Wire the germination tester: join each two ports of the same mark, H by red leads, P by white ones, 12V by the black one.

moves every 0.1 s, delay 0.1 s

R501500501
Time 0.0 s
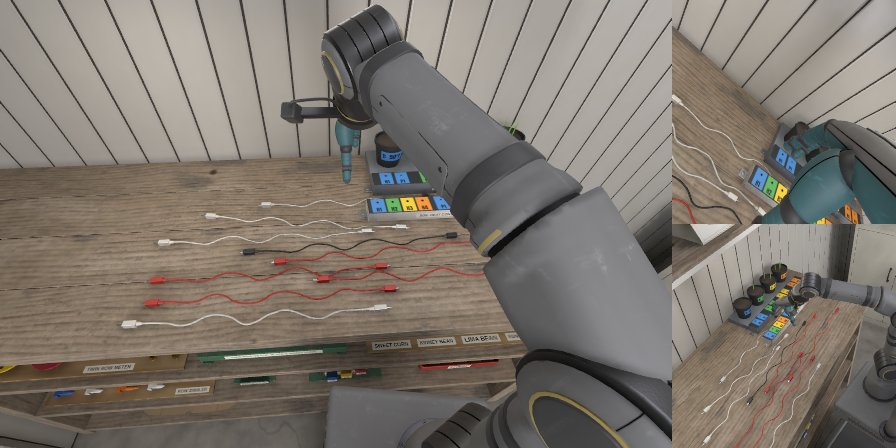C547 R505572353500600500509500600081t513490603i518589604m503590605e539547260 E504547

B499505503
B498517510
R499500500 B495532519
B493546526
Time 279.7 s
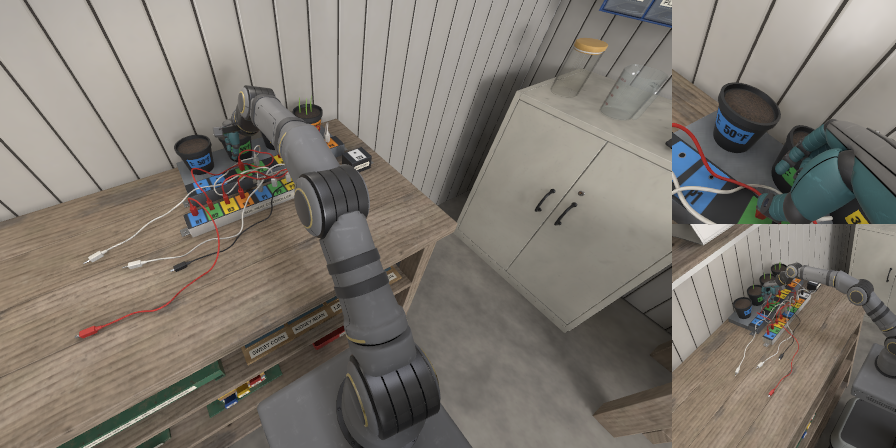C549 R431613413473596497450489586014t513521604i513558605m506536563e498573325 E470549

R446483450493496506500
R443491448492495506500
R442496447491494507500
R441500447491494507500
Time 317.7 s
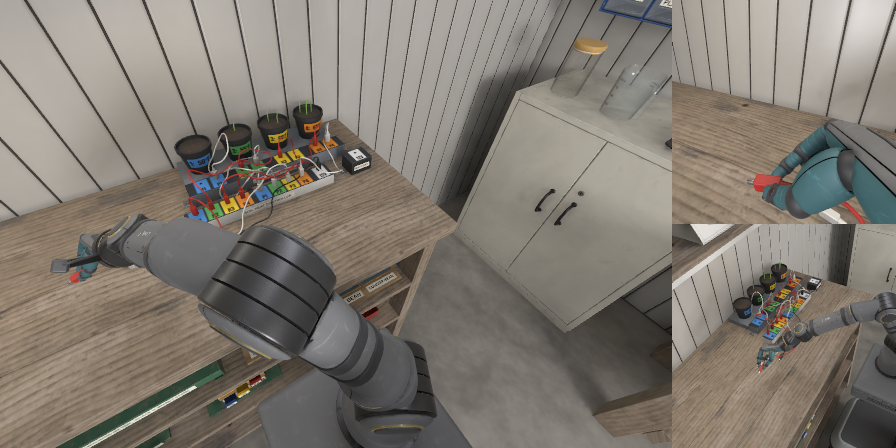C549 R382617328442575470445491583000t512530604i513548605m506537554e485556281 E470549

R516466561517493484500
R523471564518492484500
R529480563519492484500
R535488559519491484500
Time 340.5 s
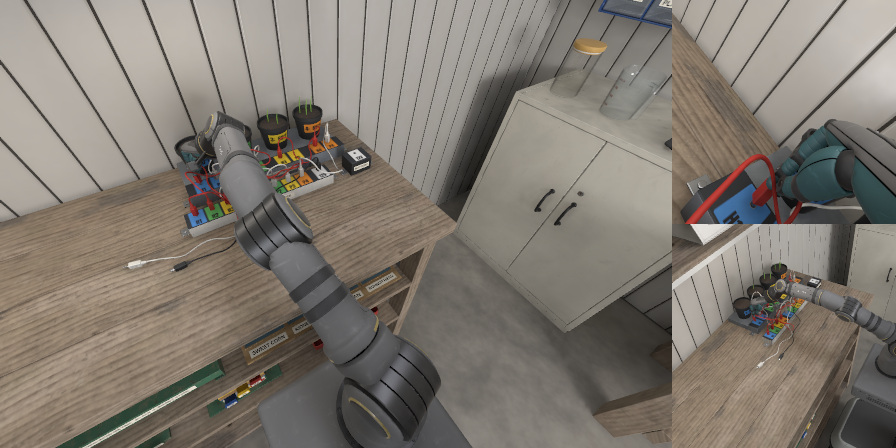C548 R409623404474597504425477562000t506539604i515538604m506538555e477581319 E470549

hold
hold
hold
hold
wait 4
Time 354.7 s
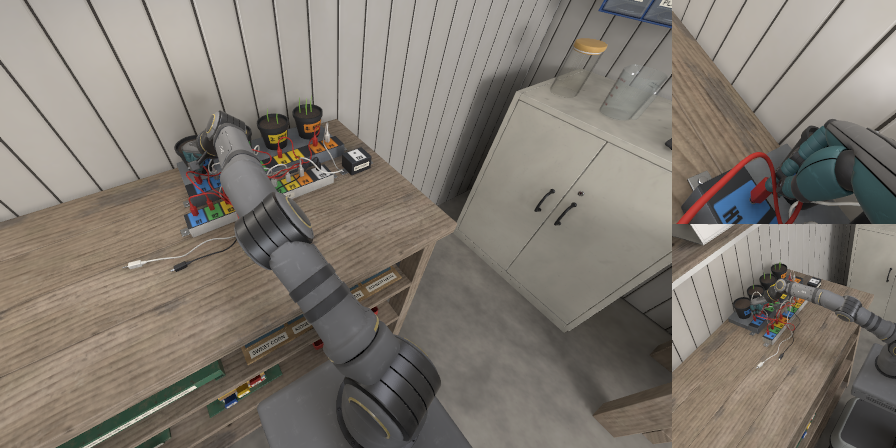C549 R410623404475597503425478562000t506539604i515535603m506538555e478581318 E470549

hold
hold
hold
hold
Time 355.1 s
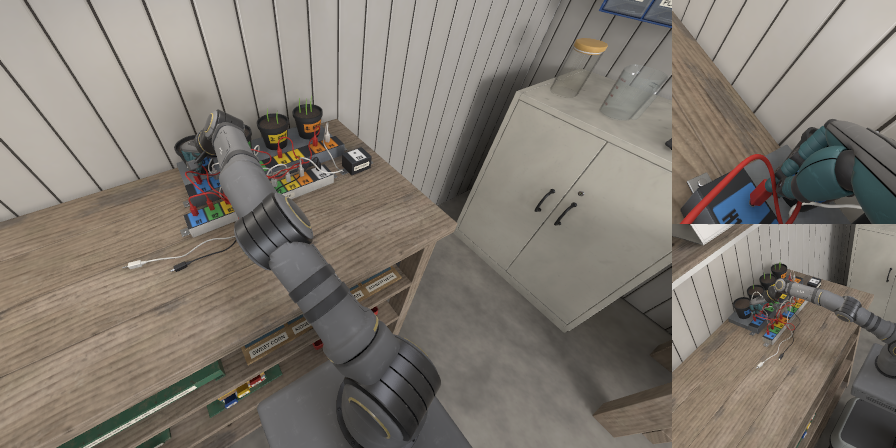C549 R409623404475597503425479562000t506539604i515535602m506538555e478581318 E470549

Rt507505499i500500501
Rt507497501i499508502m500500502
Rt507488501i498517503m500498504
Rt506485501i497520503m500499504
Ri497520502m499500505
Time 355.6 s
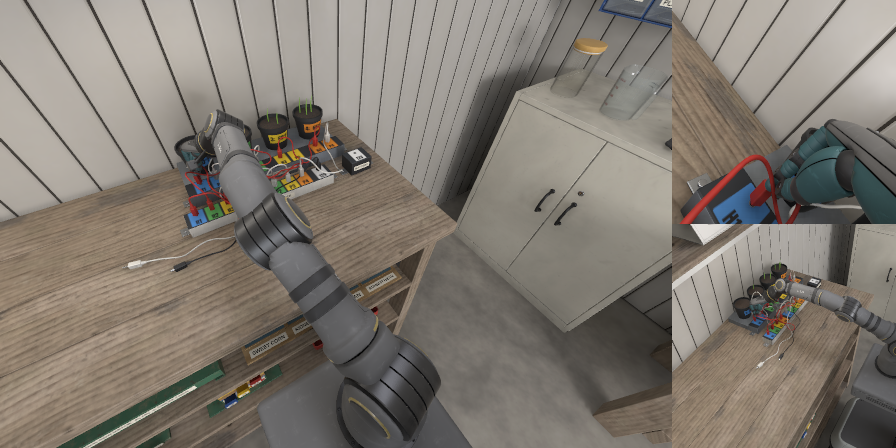C549 R409623404475597503425478562000t507537604i515536603m506537556e477581318 E470549

Ri497521502m499500505
Ri498518502m500500502
Rt501499500i498517502m500500502
Ri498515502
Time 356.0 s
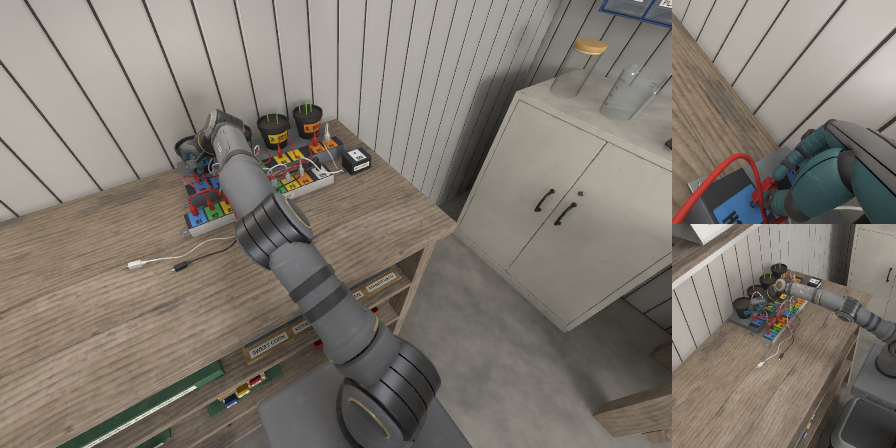C548 R409622404475597503425478562007t512524605i513551603m505536562e477581318 E470549

Ri500503501
Ri500494500
R501498500
Ri500494500
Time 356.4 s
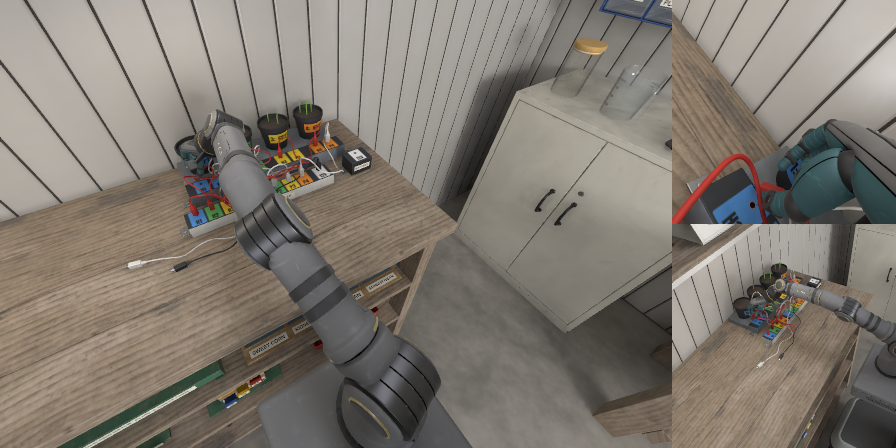C549 R409623404475597503425478562013t512524605i512561606m505536563e478581318 E470549

hold
hold
hold
hold
R501498501510498502500t500498500i500502500
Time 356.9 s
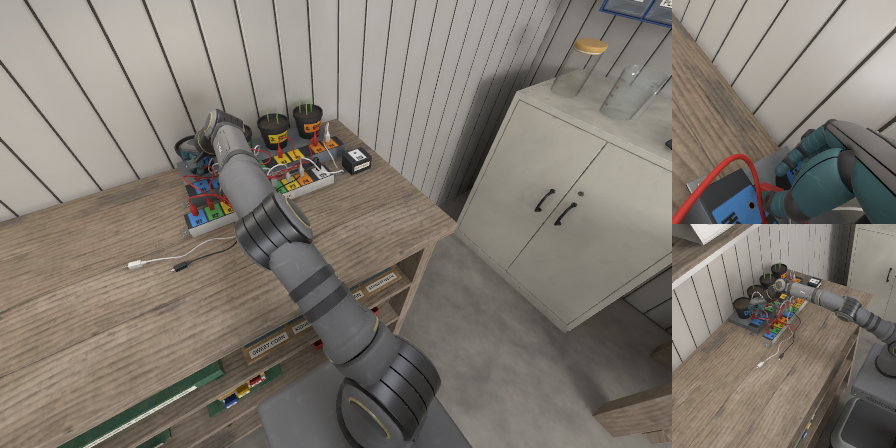C549 R409622404475597503425478562010t512524605i512556606m505536563e478581318 E470549

R501498502519497504500e509476488
R501500503525496505500
R501504503525496504500
R502509503518497502500
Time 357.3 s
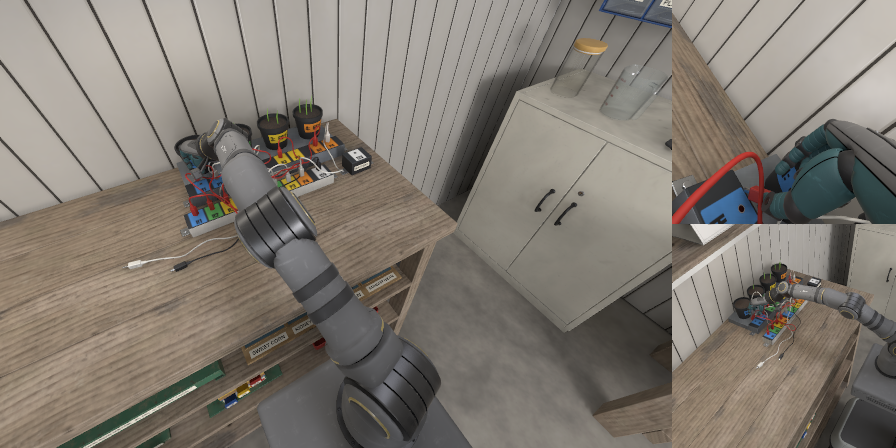C549 R409622405470593520424464554013t512522605i513557606m505537563e479576316 E470549

R502512503
R502512502
R501512502502500500500
hold
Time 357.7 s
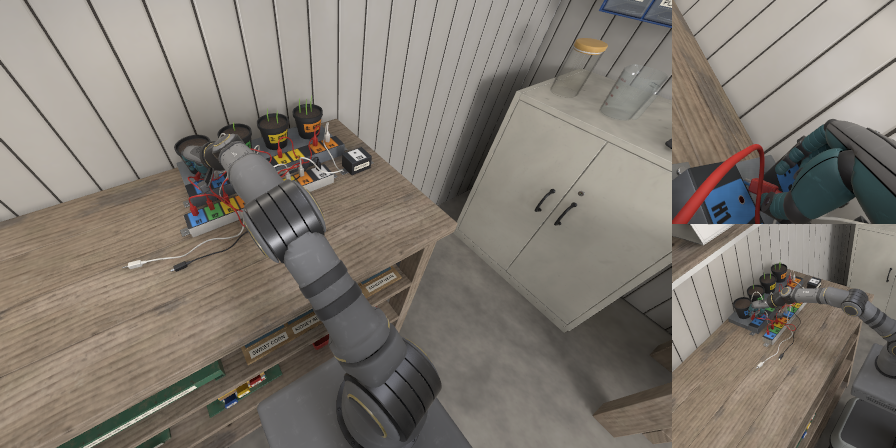C549 R409625406469590531423457548013t512522605i513558606m505537563e483573316 E470549

hold
R500501500
hold
hold
Rt500504500i500496500
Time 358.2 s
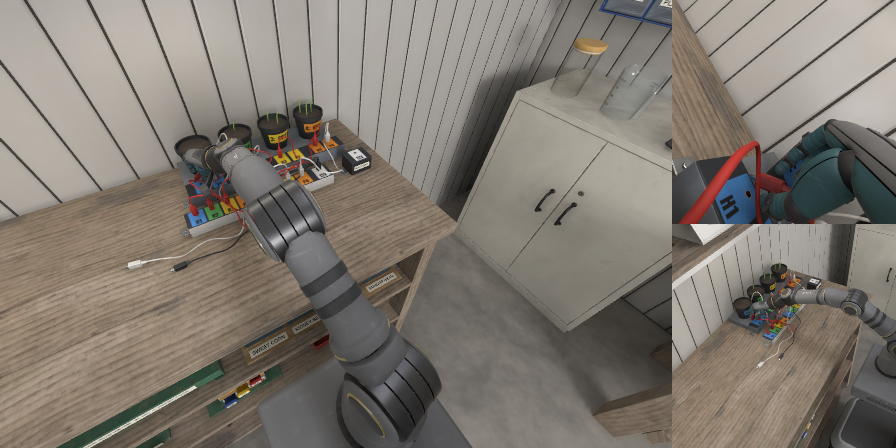C549 R409627406469590531424457548013t512522605i513558606m505537563e483574316 E470549

Rt500506500i500494500
Ri500494500
Rt501506500i501493500
Rt500505500i501493500
Rt500506500i501493500
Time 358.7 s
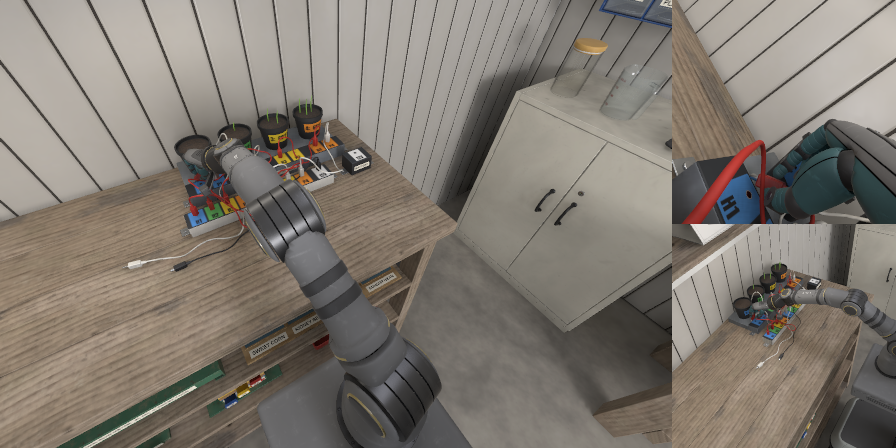C549 R409627406469590531424457548004t512527605i513552606m505537563e483574316 E470549

Rt500504499i501494499
Rt501509497i502490496m500500498
Rt501509497i502490497m500500497
R501497500
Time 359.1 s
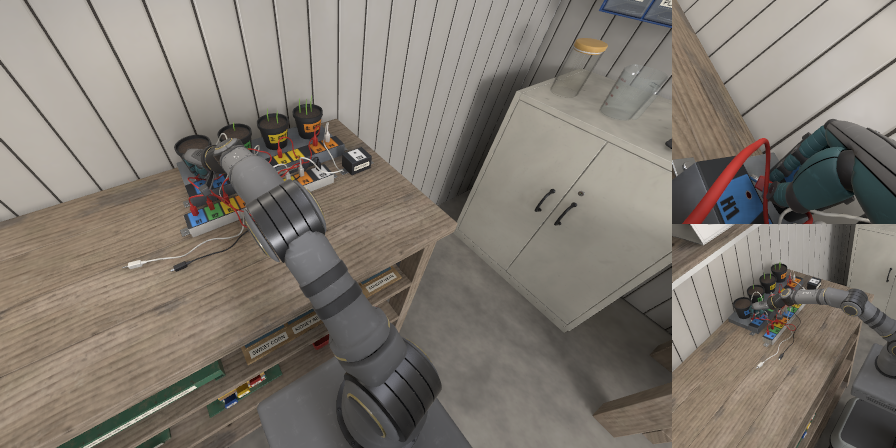C549 R409627406469590531424457548000t513532605i514545606m505537562e483574316 E470549

R501493499500500499500m500500497
R500490498502500493500m500500497
R499488497504501486500t500505499i500495498
R497488495507502478500t500507498i500493497m500500497
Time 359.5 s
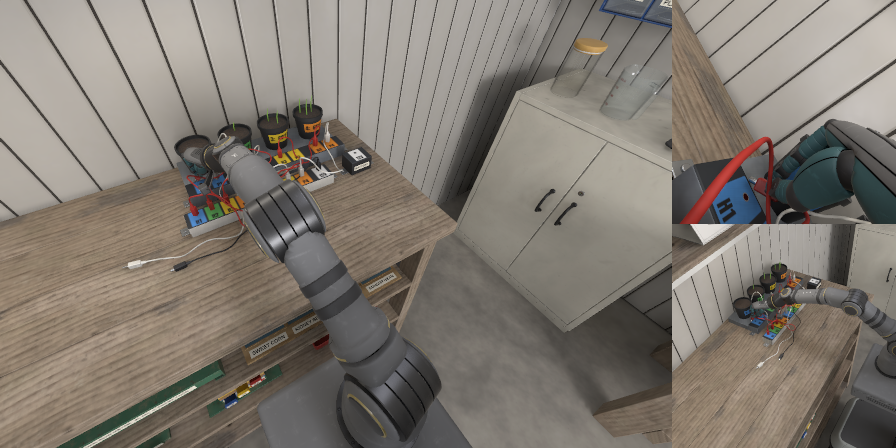C549 R409625406470590532423458548000t513535604i515542605m505537559e482573315 E470549

R496489494509504472500t501508497i501492496
R496492493510504468500t502510496i502490496
R496496493511505467500t502511496i502489496
R497499493510504469500t502511496i502488495
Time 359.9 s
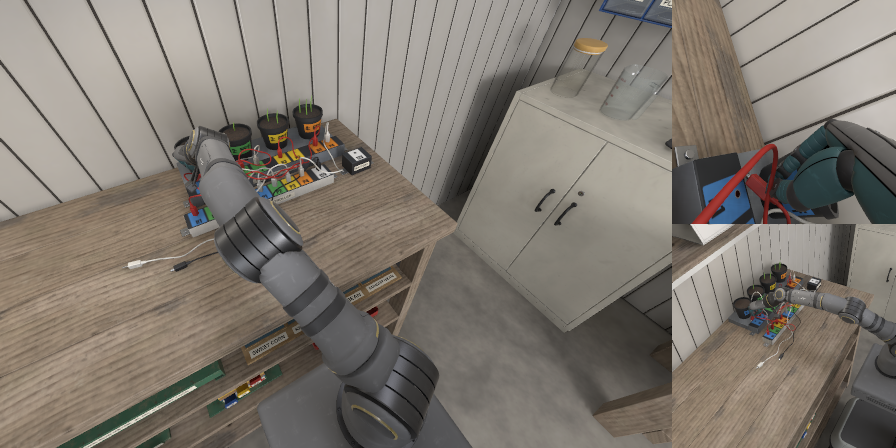C549 R409622405496592539415476547000t512535604i515543605m505537556e474576309 E470549

R497501494509504474500t502512495i501487494
R498501496506503482500t502513495i501486493m500501499
Rt503513495
Rt504511496i498490495
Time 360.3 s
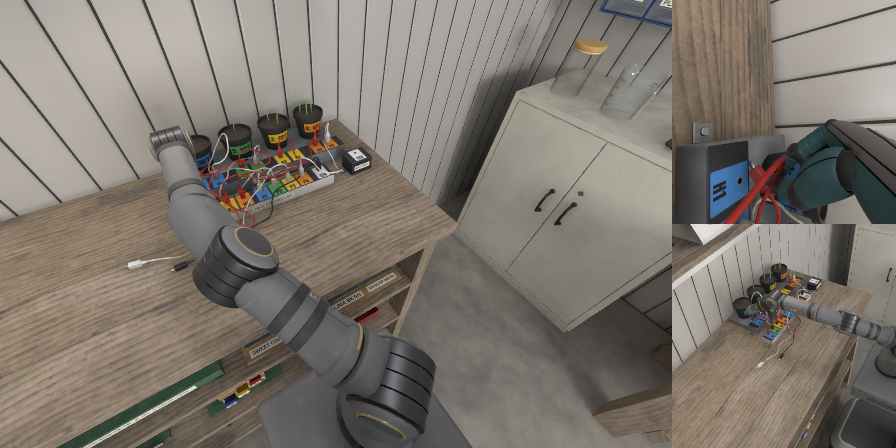C549 R409622403524585547413498549000t510540602i519537603m505537556e466585306 E470549

Rt506510495i501489494m500500499
Rt507509496i502490495
R501500501t506503499i500496498m500500498
R501500501500500501500t506501500i500498499
R502499501499502506500t506497502i499503501m500500501
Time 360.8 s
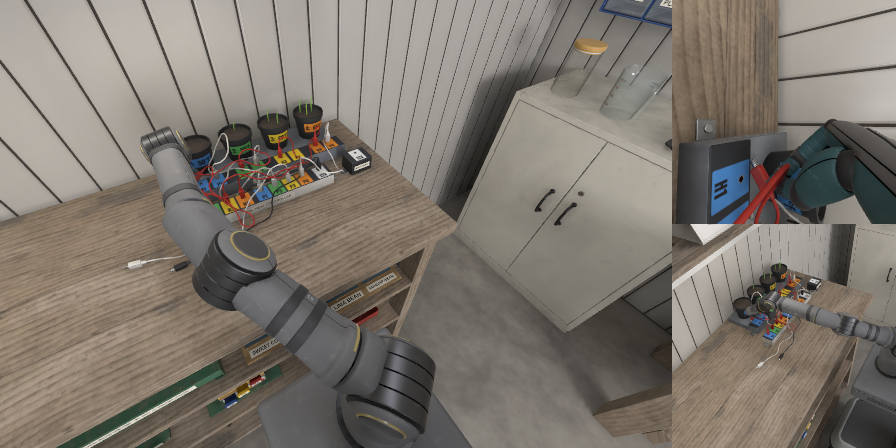C549 R409622403528584548413500550000t507541601i515537603m505538554e465586306 E470549

R502498502497504511500t506489502i498512502m500499506
R503497503495506517500t506484503i498517502m500500507
R503497504494507520500t506485502i498517502m500500505
R504498505493508522500i499511501m500501503
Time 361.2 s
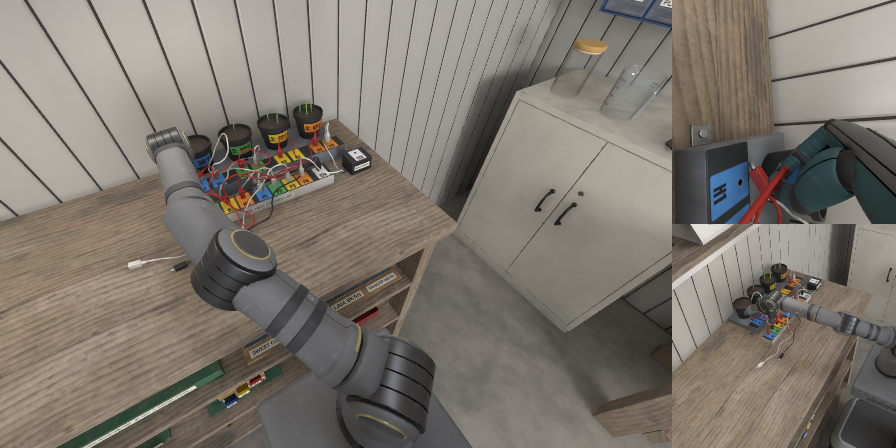C549 R409622403521587545415493553000t509533603i514545604m505537558e466584305 E470549

R504499506493509524500m500500502
R504499507493509525500
R504499508493510526500
R504501508492510526500m500499501
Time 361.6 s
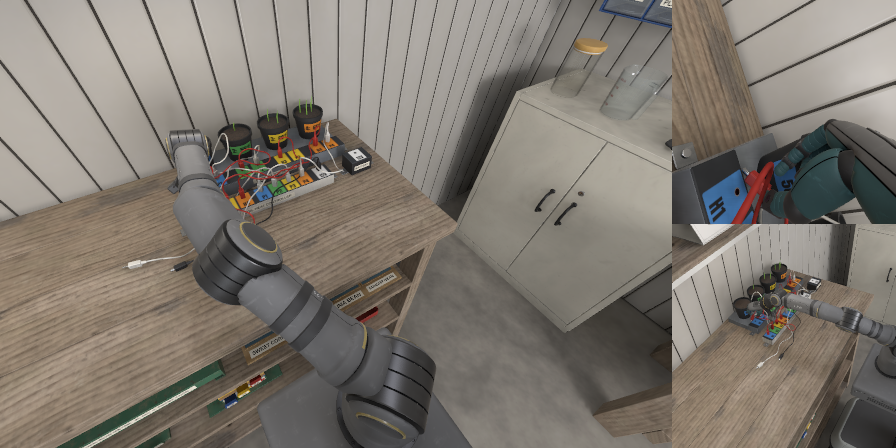C549 R409622405502593537424477561010t513523604i513555605m505537561e469580305 E470549

R504504507493509525500
R504508505495507518500
R503511503497504511500e512493509
R501512501
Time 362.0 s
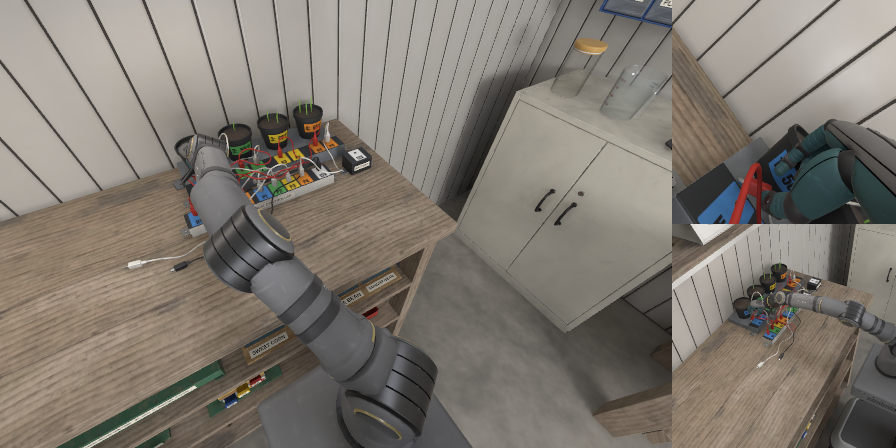C549 R409623407481593532439464570010t513523604i513556605m505537562e473575307 E470549

R501512501498501502500
R501508500492505499500
R501504499486510498500
R501501499481515497500
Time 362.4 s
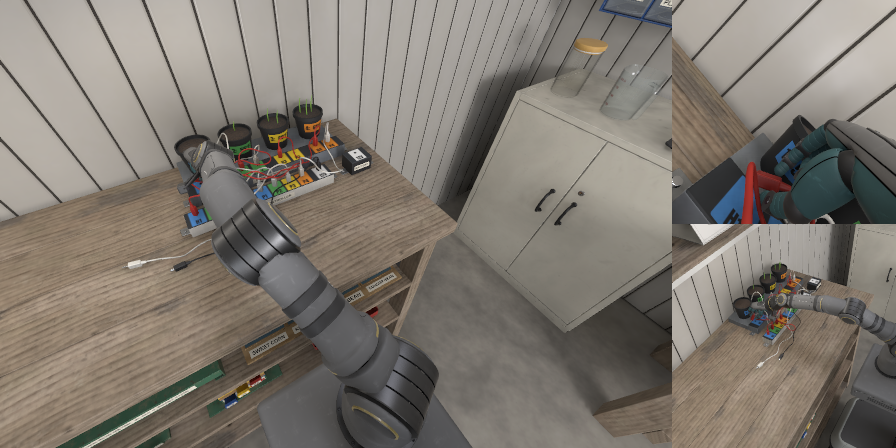C549 R410627407478593529442463573010t513523604i513556605m505537562e474575309 E470549

R502499500479517496500e481535505
R501499499483514497500e485532506
hold
hold
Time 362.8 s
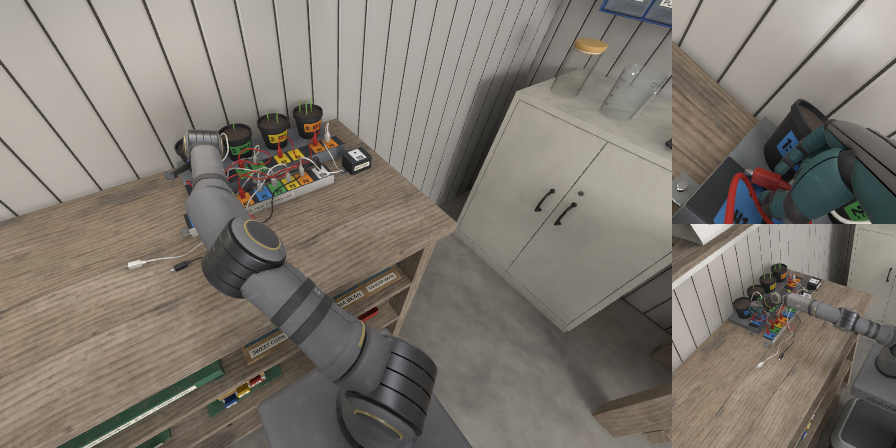C549 R410627406484598512454482587011t513523604i513556605m505537562e468585309 E470549

hold
hold
hold
R502500500497499506500
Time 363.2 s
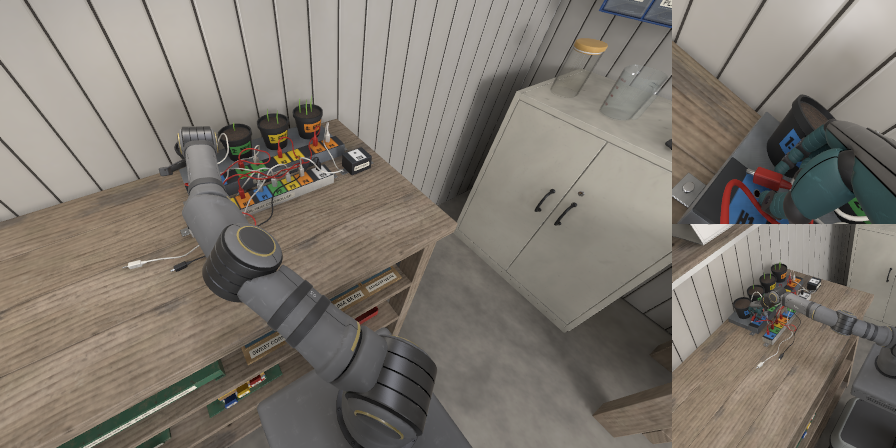C549 R410627406485598509456485589011t513523604i513556605m505537562e467588310 E470549

R503501501493498512500
R504501501491497518500
R503501501490497519500
R502500500493498515500
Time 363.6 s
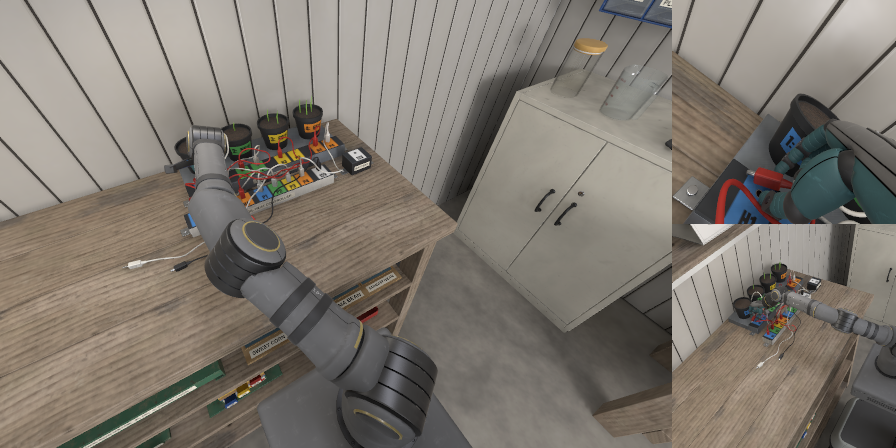C549 R410628406475597503456486589011t513523604i513556605m505537562e469585311 E470549

hold
R501499500
hold
hold
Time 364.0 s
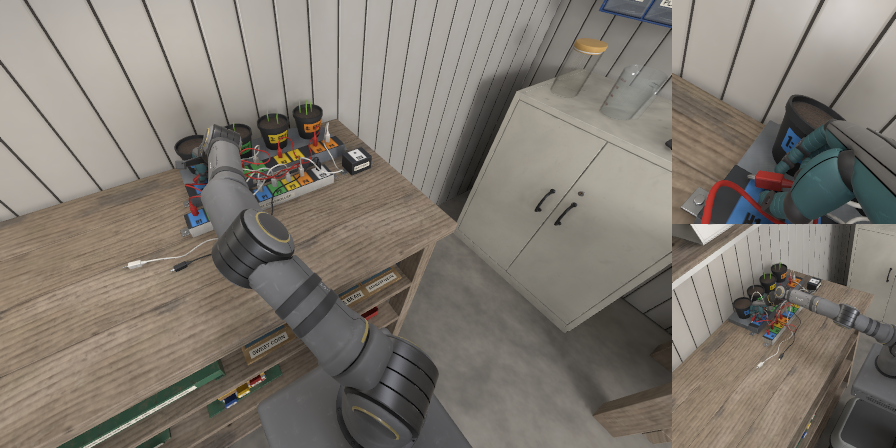C549 R410628405463593497457485589011t513523604i513556605m505537562e471583312 E470549

hold
Rt500502500i500497500
Rt500504500i500495500
hold
